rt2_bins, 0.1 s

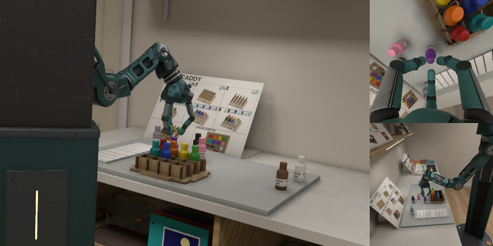R 333 -420 115, 1 0 -100, 36 93 0, 27, tips 0 -22 152, 19 11 152, -18 11 152. Base. Camera -1110 10 405, 94 -30 -17, -29 -95 7

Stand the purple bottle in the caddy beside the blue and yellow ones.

0 128 128 122 128 128 128 210 128 129 128 127 127 128 128 128 128 128 128 128
